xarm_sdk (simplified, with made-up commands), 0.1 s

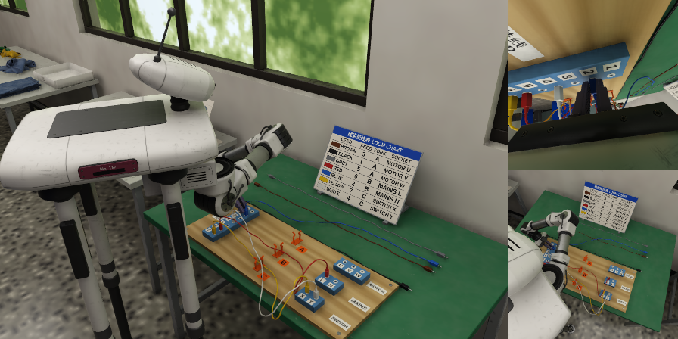R 386 339 62, 34 -61 -72, 87 49 0, 12. Base. Camera 116 -1170 1080, 18 86 -48, 97 -23 -5
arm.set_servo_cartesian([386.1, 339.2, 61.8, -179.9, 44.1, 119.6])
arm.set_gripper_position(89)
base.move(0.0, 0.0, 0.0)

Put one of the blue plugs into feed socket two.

arm.set_servo_cartesian([386.0, 339.2, 63.8, -180.6, 44.4, 119.2])
arm.set_gripper_position(205)
